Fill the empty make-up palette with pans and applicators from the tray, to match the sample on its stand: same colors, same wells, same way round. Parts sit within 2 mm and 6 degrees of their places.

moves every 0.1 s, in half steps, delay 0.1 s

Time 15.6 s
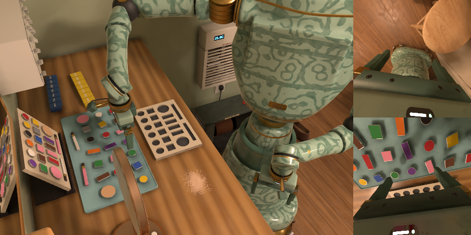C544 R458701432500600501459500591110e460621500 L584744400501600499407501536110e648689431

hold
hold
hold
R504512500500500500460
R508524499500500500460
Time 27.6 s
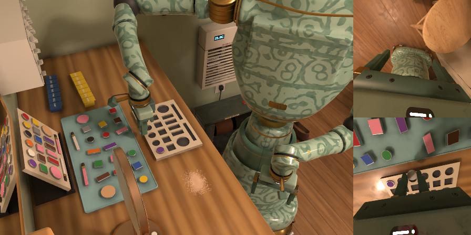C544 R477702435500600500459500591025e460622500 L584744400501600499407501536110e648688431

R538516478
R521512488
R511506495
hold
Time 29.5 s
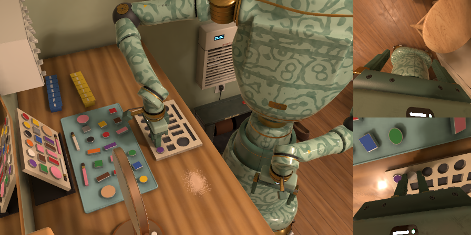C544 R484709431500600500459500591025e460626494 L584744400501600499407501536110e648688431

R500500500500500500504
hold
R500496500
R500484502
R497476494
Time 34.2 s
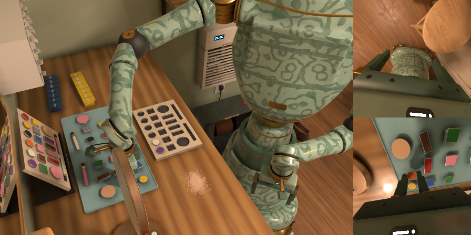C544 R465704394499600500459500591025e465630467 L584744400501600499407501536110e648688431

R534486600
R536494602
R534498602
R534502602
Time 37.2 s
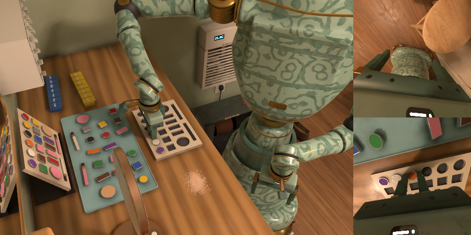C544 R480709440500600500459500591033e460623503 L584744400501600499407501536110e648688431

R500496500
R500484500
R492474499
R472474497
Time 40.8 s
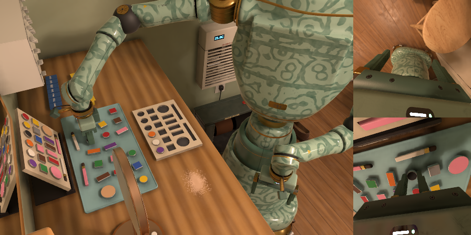C544 R428709434500600500459500591025e460627492 L584744400501600499407501536110e648688431

hold
R500486502
R504474502
R521472506
R543476514
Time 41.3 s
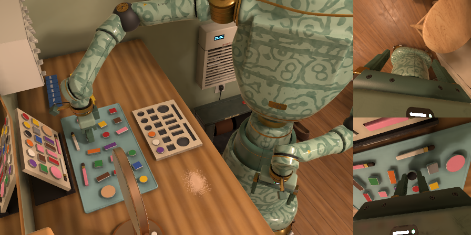C544 R429705434500600500459500591025e460625495 L583744400501600499407501536110e648688431

R568480521
R586482527
R596488530
R598492530
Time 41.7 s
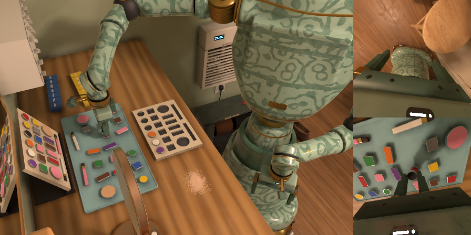C544 R446702439499600500458500591025e460620506 L584744400501600499407501536110e648688431

R598498530
R596504530
R590510529
R582512526
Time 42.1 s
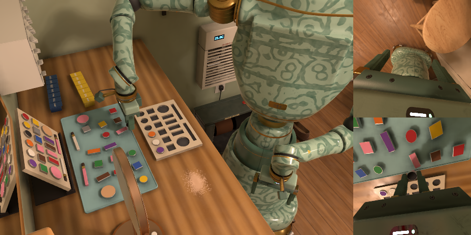C544 R466702445499600500458500591025e461617512 L584744400501600499407501536110e648688431

R562514520
R543514512
R525512507
R512506503
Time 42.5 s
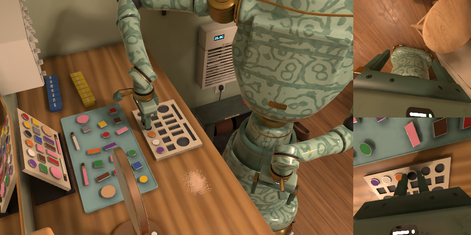C544 R476705449500600500459500591025e462618512 L583744400501600499407501536110e648688431

hold
hold
hold
R502504502
R502508502
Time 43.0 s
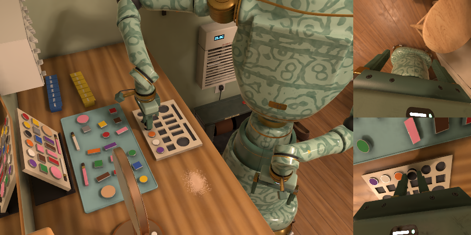C544 R476706449500600500459500591025e462618512 L584744400501600499407501536110e648688431

R502510502
R500510500
R500510500
R500508500
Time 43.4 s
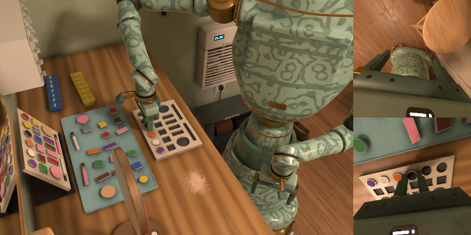C544 R476708449500600500459500591025e461619511 L584744400501600499407501536110e648688431

hold
R502502500
hold
hold
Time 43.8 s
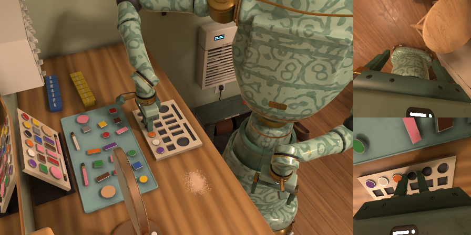C544 R476709449500600500459500591025e461619511 L584744400501600499407501536110e648688431

hold
R500500502500500500504
hold
R500492502
R500480500
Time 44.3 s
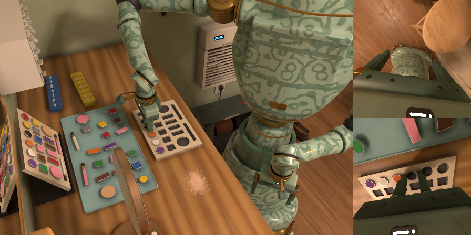C544 R476709449500600500459500591029e462619511 L584744400501600499407501536110e648688431

R501472486
R501474466
R500478440
R499480411e489522429
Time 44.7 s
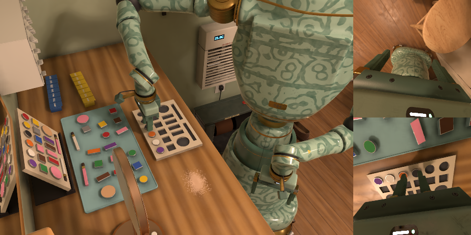C544 R476703442500600500459500591029e461620507 L584744400501600499407501536110e648688431

R500482396500500500506
R499486391
R501494394
R499498391
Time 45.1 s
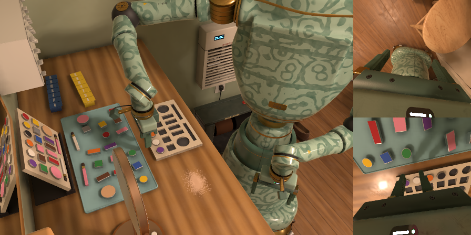C544 R476701419500600500459500591035e460626487 L583744400501600499407501536110e648688431

R500506396
R500512401
R500514420
R500516442
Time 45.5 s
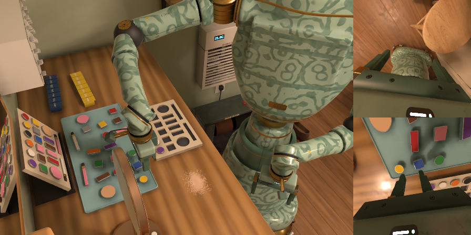C544 R477703399501600501459499591035e465631468 L584744400501600499407501536110e648689431

R499514466
R500510484
R499504494
hold
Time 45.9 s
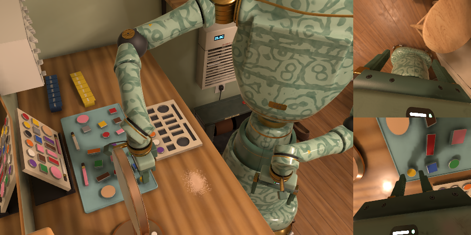C544 R477705394500600500459500591035e467632463 L584744400501600499407501536110e648688431

hold
hold
R502510502
R502518500
R502518500
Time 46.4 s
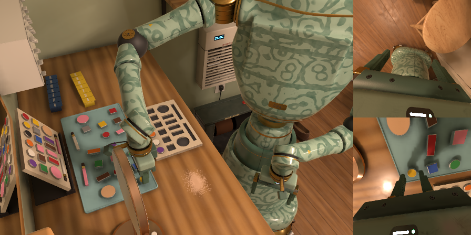C544 R477706394500600500459500591035e468633463 L584744400501600499407501536110e648688431

R500512500
R500508500
hold
hold
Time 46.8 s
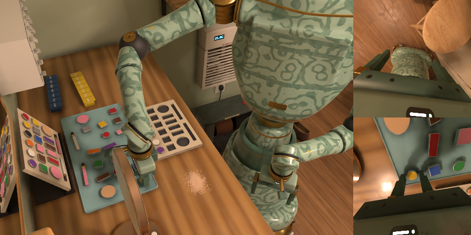C544 R477709393500600500459500591035e468634463 L584744400501600499407501536110e648688431

R500500500500500500489
hold
hold
R502498502500500500497
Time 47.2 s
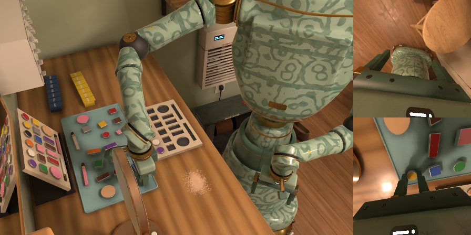C544 R477709393500600500459500591025e468634463 L584744400501600499407501536110e648688431

hold
hold
R500496500500500500496
R500486500500500500508
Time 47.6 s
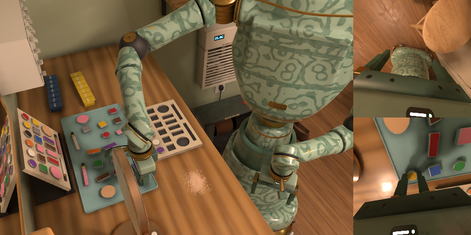C544 R477709393500600500459500591025e468634463 L584744400501600499407501536110e648688431

R500474504
R500472522
R497476546
R497478574
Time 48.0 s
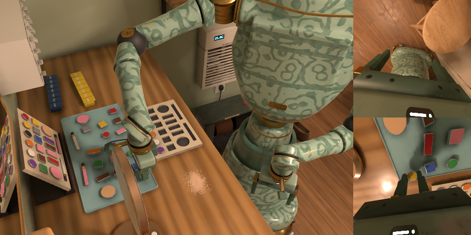C544 R476704398500600500459500591025e465631468 L584744400501600499407501536110e648688431

R495480596
R496486606
R496490606
R494494606
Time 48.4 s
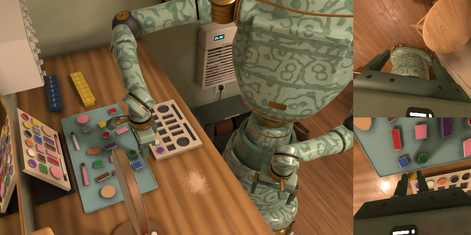C544 R475701419500600499459500591025e460626488 L584744400501600499407501536110e648688431

R494498606
R493502608
R495506606
R494512598
